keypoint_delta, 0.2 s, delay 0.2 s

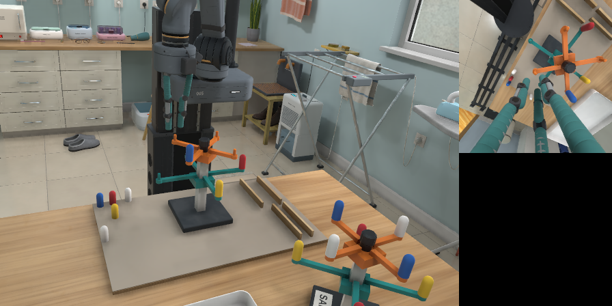R -117 369 943, -1 100 0, 99 1 17, 26. Base. Camera 1467, 4 43 90, 100 -9 0

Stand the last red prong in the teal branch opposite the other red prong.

R407533499502501497501500504 B500500500
